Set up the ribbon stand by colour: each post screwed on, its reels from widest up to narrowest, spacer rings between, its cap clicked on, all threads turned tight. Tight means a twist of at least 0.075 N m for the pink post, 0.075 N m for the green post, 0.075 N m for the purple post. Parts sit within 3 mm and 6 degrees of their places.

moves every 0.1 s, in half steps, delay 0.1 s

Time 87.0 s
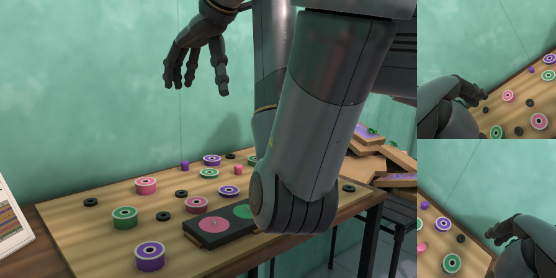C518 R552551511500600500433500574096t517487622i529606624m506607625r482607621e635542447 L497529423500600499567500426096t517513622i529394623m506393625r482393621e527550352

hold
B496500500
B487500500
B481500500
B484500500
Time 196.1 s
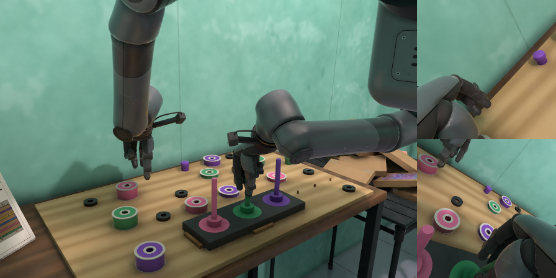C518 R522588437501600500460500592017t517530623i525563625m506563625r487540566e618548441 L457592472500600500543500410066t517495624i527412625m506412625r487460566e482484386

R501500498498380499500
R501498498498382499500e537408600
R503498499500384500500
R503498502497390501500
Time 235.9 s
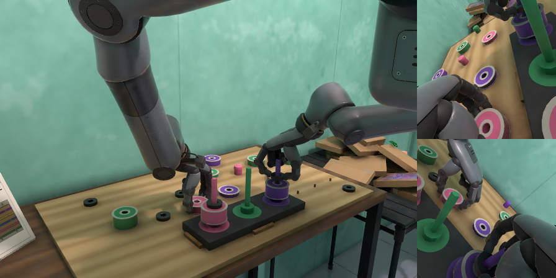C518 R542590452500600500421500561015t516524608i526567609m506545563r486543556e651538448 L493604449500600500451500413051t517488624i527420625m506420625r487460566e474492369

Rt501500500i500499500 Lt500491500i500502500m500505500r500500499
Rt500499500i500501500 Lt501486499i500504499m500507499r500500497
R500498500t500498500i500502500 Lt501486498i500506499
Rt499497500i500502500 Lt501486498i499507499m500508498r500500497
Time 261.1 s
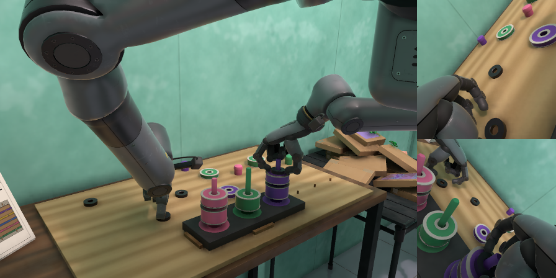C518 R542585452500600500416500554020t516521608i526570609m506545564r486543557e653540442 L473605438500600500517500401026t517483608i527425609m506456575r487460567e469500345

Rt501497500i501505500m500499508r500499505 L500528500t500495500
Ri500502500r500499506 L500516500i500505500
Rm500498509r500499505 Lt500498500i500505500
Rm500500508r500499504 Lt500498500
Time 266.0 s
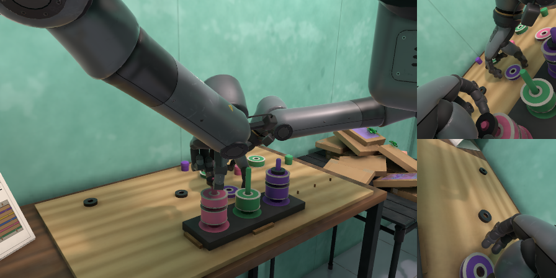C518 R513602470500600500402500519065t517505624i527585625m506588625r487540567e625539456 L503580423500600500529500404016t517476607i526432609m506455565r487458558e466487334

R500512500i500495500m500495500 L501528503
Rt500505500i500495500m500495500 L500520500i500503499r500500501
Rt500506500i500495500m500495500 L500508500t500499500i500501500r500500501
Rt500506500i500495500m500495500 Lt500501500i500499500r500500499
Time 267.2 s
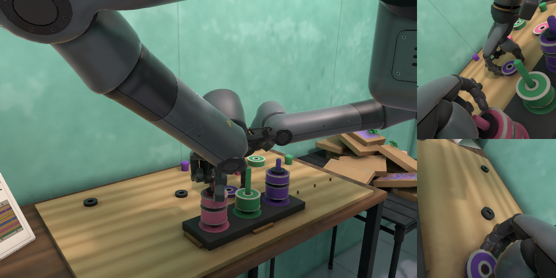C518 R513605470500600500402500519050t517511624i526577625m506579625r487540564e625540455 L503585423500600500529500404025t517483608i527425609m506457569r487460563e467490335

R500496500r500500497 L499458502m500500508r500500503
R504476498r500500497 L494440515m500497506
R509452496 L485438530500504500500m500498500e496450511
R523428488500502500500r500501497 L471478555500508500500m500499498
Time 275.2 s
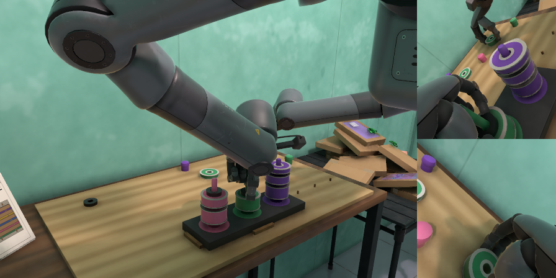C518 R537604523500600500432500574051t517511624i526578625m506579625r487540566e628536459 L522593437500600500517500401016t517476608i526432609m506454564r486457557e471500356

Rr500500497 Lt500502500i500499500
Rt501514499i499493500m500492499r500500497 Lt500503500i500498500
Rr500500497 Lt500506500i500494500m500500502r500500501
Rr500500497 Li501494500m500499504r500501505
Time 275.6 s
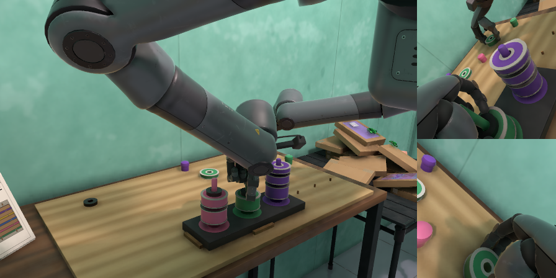C518 R537604523500600500432500574049t517513623i526578625m506579625r487540562e628536459 L521593437500600500517500401020t516479608i526430609m506455564r487458558e471500356

Lt501503500m500501507r500502506
R500496500r500500497 L502496501m500502511r500501506
R499480497 L502478501r500500504
R498460487 L500454500m500500508r500500503
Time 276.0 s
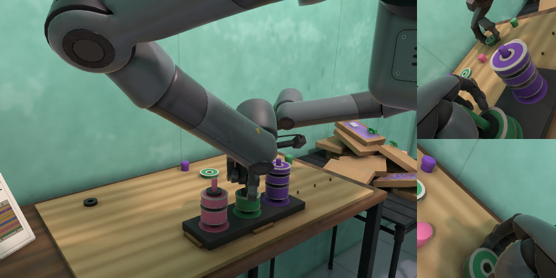C518 R537603523500600500432500574049t517512624i526578625m506579625r487540559e629536459 L522592437500600500517500401026t517483608i527424609m506457573r487460564e471499356

R492442461500496500500r500501499 L500424500m500499505e488446497
R488434433500492500500 L494408499499498502500e485432494
R483440414500490500500 L463424504499490502500m500500499e486438480
R481448406500488500500r500501499 L427454511500484500500m500500496e489452471
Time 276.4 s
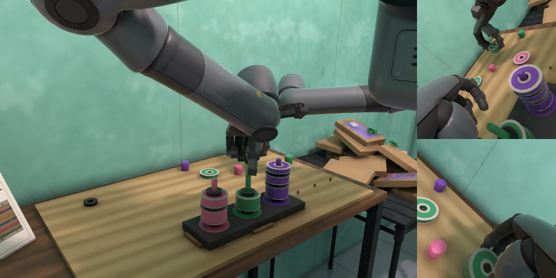C518 R535591513500600500429500571049t517512624i526578625m506579625r487541558e634535459 L520575437500600500518500402026t517483608i527424609m506456579r487460566e468489355

R475452403500484500500 L403492516500480500500e494478471
R476454401498482499500 L393522517500476500500e498502480
R476454401498482499500 L392536519500472500500e499508490
R478454402498484499500e498502499 L395538518500472500500
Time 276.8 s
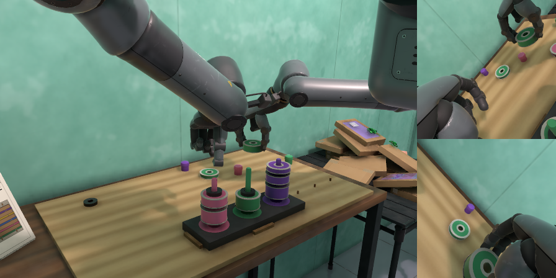C518 R530580491500600501421500562049t517512624i526578625m506579625r487542557e638536457 L499575441500600500534500406026t517483608i527424609m506456575r487460566e467483349

R478452402498484499500 L395534518500470500500
R478452402500484500500 L396534516502468501500
R477456399500484500500 L394536515502468501500
R476462398498484499500 L393536517500468500500
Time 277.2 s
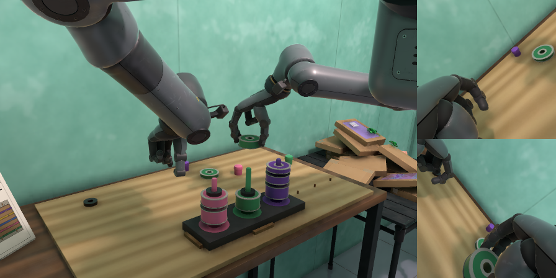C518 R526570469500600501415499552049t517512624i526578625m506579625r487542557e636537456 L476583444500600500555500416026t517483608i527424609m506456575r487460566e467487349

R476476398498486499500 L395536518500470500500e507520527
R479488405498490499500 L395536518501470503500
R484500424500494500500 L395534518501472503500
R489508447 L396534516500476500500
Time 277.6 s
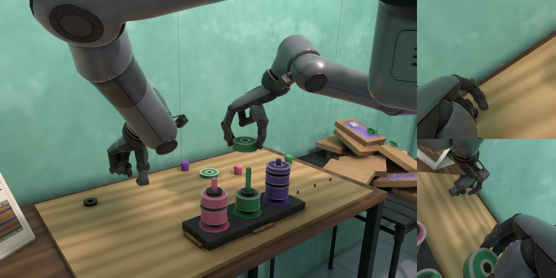C518 R521565448500600500410500544049t517512624i526578625m506579625r487542557e629541453 L452591448500600500573500431026t517483608i527424609m506456575r487460566e469492355

R494508474 L398530517502480501500
R499502495497500501500 L405528517501482503500e525530549
L425520514499488502500
R502500501 L449510512
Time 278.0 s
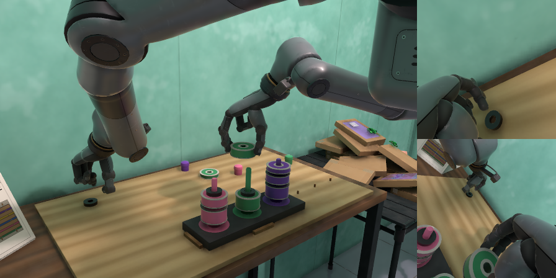C518 R520566443500600500410500544049t517512624i526578625m506579625r487542557e627542451 L430598451501600500582499443026t517483608i527424609m506456575r487460566e473499364

L475506504
hold
hold
hold
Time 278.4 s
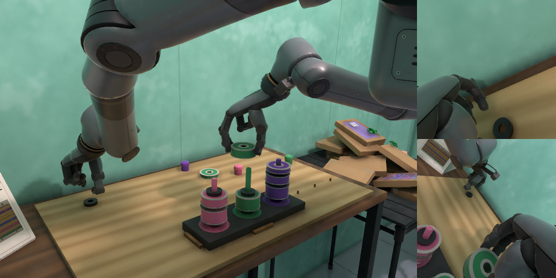C518 R520566443500600500410500544049t517512624i526578625m506579625r487542557e627542451 L425599452500600500583500444026t517483608i527424609m506456575r487460566e476502368

R505506487
R511514474
R513516470
R511514474 L500502500
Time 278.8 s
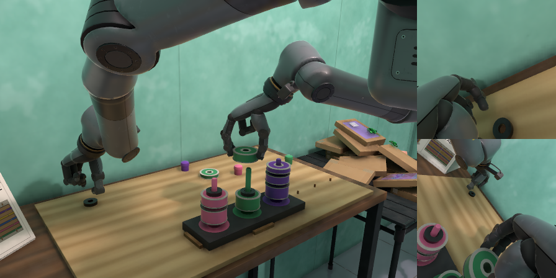C518 R521568439500600500410500544049t517513624i526578625m506579625r487542557e628543449 L425599452500600500583500444026t517483608i527424609m506456575r487460566e476502368

R506516482 L499514506
R502516492 L500528512
R502514501t502514499r500501500 L501540510
R500514504e503496506 L500546504t500497500i500503500
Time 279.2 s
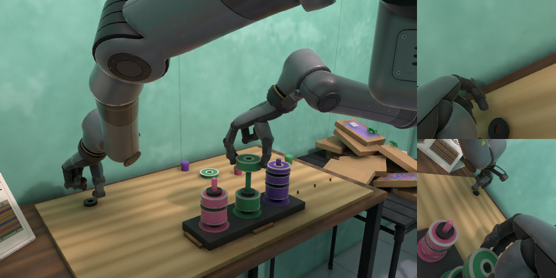C518 R522571436500600500410500544049t517512624i526578625m506579625r487542557e630544447 L425603453500600500583500444026t517483608i527424609m506456575r487460566e478505371

R499516502 L499538502t500495500i500505500
R501518498 L500524500t500495500i500505500
R501536498 L500510500i500506500
R500552500 Lt500498500i500505500
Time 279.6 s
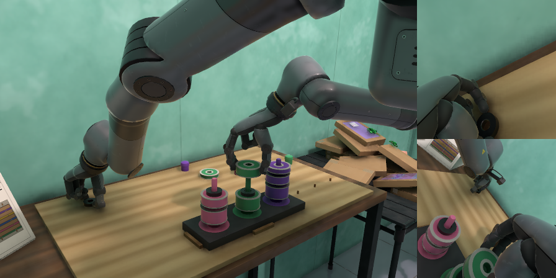C518 R522575436500600500410500544049t518512624i526578625m506579625r486543557e631544448 L425609454500600500583500444019t517479608i526429609m506456575r487460566e485512375

R498552499 Lt500498500i500505500
R498540499t501511499i500496499m500495499 Lt500501500i500501500
R500522500t500504500i500498500m500498500 Lt500498499i500503499m500500498r500500499
R499506502t500499500i500501500m500501500 Lt501495499i500505498m500500497r500500497
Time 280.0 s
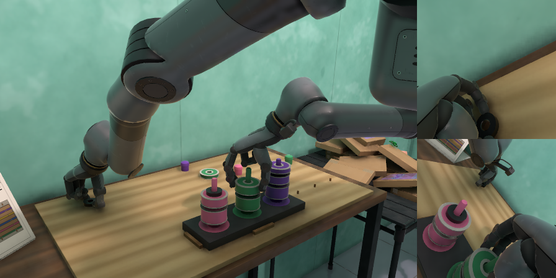C518 R522585436500600500410500544049t518512624i526578625m506579625r486543557e632545445 L425610454500600500583500444017t517478607i526432609m506456575r487460566e485513375

Rt500499500i500501500m500501500 L503506499t501494499i500506498m500500497
Rt500498500i500502500m500502500 Lt500493498i499508497m500500497r500500497
Rt500498500i500503500m500502500 Lm500500497r500500497
Rt500495500i501507500m500506500r500499501 Lm500500497
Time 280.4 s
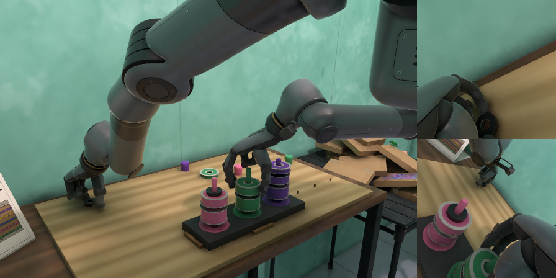C518 R522586436500600500410500544054t517510624i527580625m506581625r486543557e632545445 L425610454500600500583500444015t517477607i526432608m506456571r487460563e485513375

Rt500494500i501509500m500508500r500499505 Lt501494499m500500497r500500497
Rt500496500i501506500m500506500r500497506
R500494500r500498507 L501502498i499509497m500500497r500499497
R500474500r500499505 L504486498
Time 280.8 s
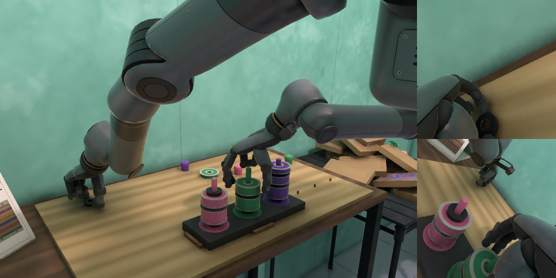C518 R522586436500600500410500544067t517505624i527588625m506588625r487540562e633545445 L425610454500600500583500444015t517476607i526432609m506456568r487460560e485513375

R500452504 L514464496m500500497r500499498
R510430519r500500502 L537442491500504500500e444434454
R523420541501504498500r500500501 L567434488500510500500m500499498r500499499e444428445
R537446572501508498500 L588440484500516500500e455438442
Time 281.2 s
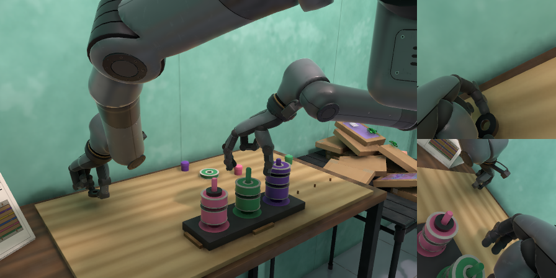C518 R524574440500600500410500544067t517504624i527588625m506588625r487540566e632544447 L430601453499600500581500442015t517476608i526433609m506456565r487459557e477505369

R548482597500510500500 L600450484501518498500e467452449
R554502607500514500500 L602458483499520497500e477460459
R554506607500516500500 L604458484498522499500e484464468
R554508607500516500500 L603458481498524499500
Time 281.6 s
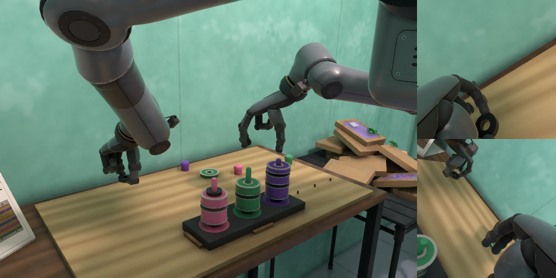C518 R534570460500600500415500552067t517504624i527588625m506588625r487540566e642538453 L452590450499600500573501431016t517476608i526433609m506455564r487458557e470493358

R552512606500518500500 L603460481498526499500
R549526600503518499500e538476506 L602460483500526500500
R545548590503516499500 L602460483500524500500
R537574572500514500500 L602460483499524497500e496474491
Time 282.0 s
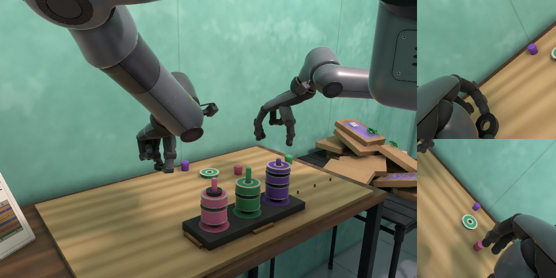C518 R545574483500600500422500563067t517504624i527588625m506588625r487540566e653532454 L474581446499600501558501419016t517476608i526433609m506455564r487458557e467488351

R526588552500510500500 L602460483499524497500e498476499
R518578533502506501500 L602464483498522499500e500484504
R510556519502504501500 L605470482498520499500e503494515
R505530507 L605484482498516499500e503502523
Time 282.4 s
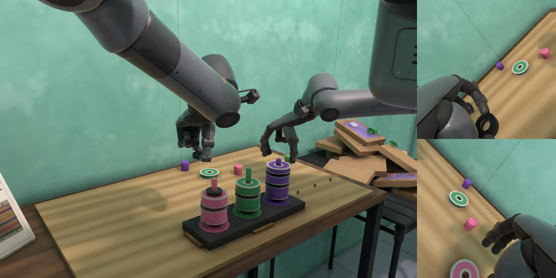C518 R550591494500600500426500568067t517504624i527588625m506588625r487540566e655533452 L497572443500600500544500410016t517476608i526433609m506455564r487458557e467483350

R501510503 L598496483500514500500e506514529
L577506487
L551508492500504500500
L525506496
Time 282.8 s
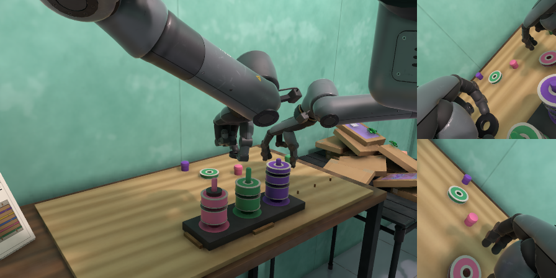C518 R551593495500600500427500568067t517504624i527588625m506588625r487540566e654534451 L516572440499600500536501407016t517476608i526433609m506455564r487458557e468486356

L508502498
hold
hold
L506506497501500494500
L514510492502500489500
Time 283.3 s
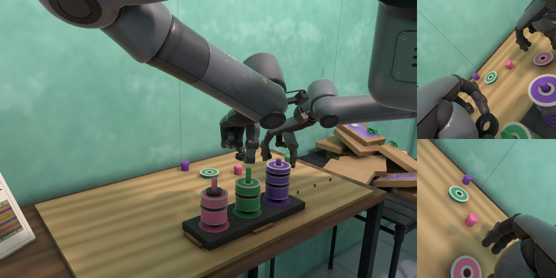C518 R550593494500600500427500568067t517504624i527588625m506588625r487540566e654534451 L518572439500600500536500407016t517476608i526433609m506455564r487458557e468487357

L515512490503500490500
L512514491503500490500
L508514493
R500502500 L504512498
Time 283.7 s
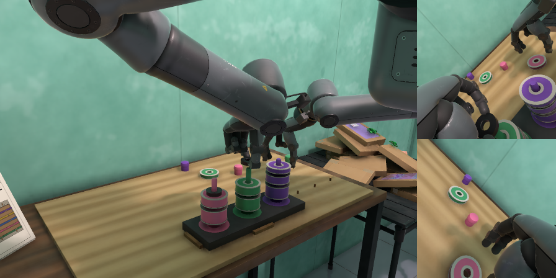C518 R550593494500600500427500568067t517504624i527588625m506588625r487540566e654534451 L521575437507600502536500407016t517476608i526433609m506455564r487458557e468490354

R497514498 L500512500
R492528498t500502500i500499500m500497500 L497514501
R490540497t500504500i500496500m500495500 L497514501
R492544498 L500516500
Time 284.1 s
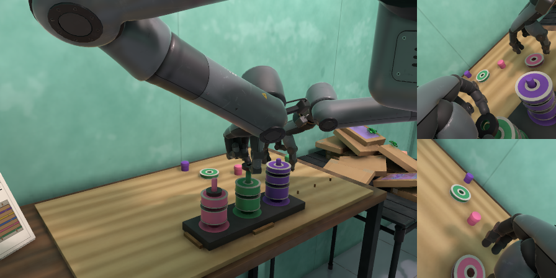C518 R550596494500600500427500568067t517505624i527588625m506588625r487540566e653536450 L522578437508600502536499407016t517476608i526433609m506455564r487458557e469493354

R497538498t500504500i500496500m500495500 L502524501e504514505
R500526500t500503500i500496500m500495500 L502532501e504516505
Rt499503500i500496500m500495500 L500528500e506516506
Rt499503500i500496500m500494500 L500520500t501495498i500506497r500499500e503512502
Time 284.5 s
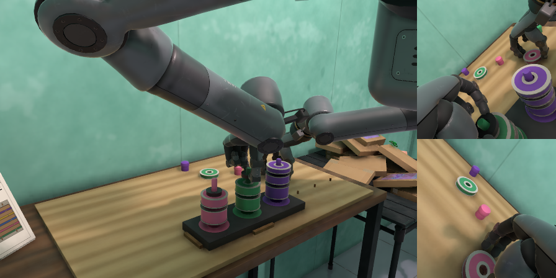C518 R549604494500600500427500568056t517509624i527583625m506581625r487540566e650538448 L522583437508600502536499407016t517476608i526433609m506455564r487458557e470496355

Rt500504500i500495500m500495500 Lt500498499i500502499r500499500e502506501
R500500500t500499500i500495500m500500499 Lt500501500i500499500r500501500
Ri499494500 Lt500502500i500499500r500501500
R500500500t500501500i500499500m500498500 Lt500503500i500498500
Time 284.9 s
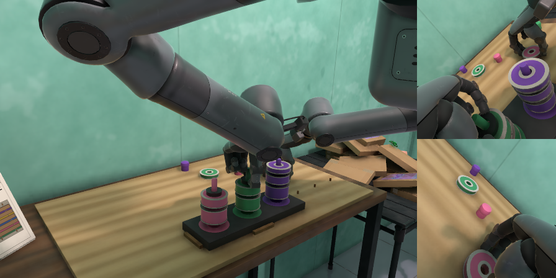C518 R549605494500600500427500568052t517510624i526578625m506578625r487540566e650538448 L522586437508600502536499407016t517476608i526432609m506455564r486457557e470497355

Rt501508499i500498499m500495499r500500499 Lt500503500i500498500
Rt501514499i500497499m500493499r500500497 Lt500506500i500494500m500501502r500500502
Rt501515499i500494499m500493499 Lt500504500m500501505r500501505
Rr500500497 Lm500502507r500501505
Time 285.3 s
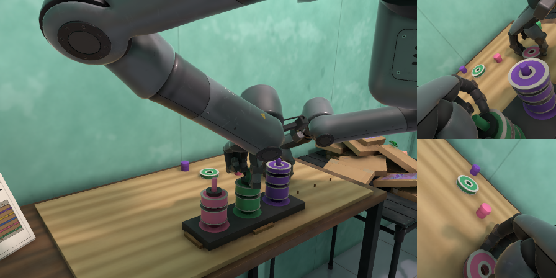C518 R549605494500600500427500568050t517510624i526577625m506577624r487540565e650538448 L522586437508600502536499407022t517481608i526429609m506455564r487458557e470497355

Rt500514499i499493499m500491498r500500497 L500496500m500501507r500501506
Rr500500497 L501476498m500500506r500501505
Rr500500497 L499452502
L492428514r500500502e490448501
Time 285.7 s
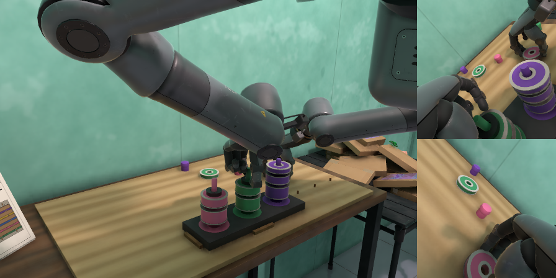C518 R549605494500600500427500568049t516511624i526576624m506577625r487540561e650538448 L522583437508600502536499407025t517483608i527425609m506457573r487460564e470496355

R500496500m500492498r500501497 L479416532499500502500e491434508
R498478496 L463432560498502503500e499444525
R493456492 L449458584498502503500e506456538
R478440471500496500500r500501499 L441476598500502504500e513470549
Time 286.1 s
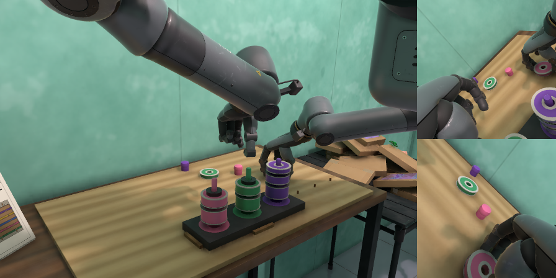C518 R548603493500600500427500568049t516511624i526576624m506577625r487541558e650538448 L517568444507600502535500406026t517483608i527425609m506456574r487460566e468484357

R460430449500490500500 L439484601500502504500e517480551
R447428435500486500500 L439486598500500504500e521484556
R444436424498484499500 L440490597500500504500e525490561
R443436423498482499500 L439488601500502504500
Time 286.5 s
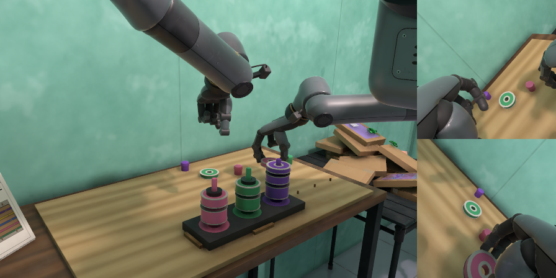C518 R541589484500600500423500563049t516511624i526576624m506577625r487542557e649537450 L504564466504600501534499406026t517483608i527425609m506456574r487460566e472479369

R443438423500480500500 L439492601500502504500
R442440425500480500500 L440500597500502504500
R440440424500480500500 L443504592e551512568
R439448418498478499500t502515498r500501499 L456510572501500503500e548518560
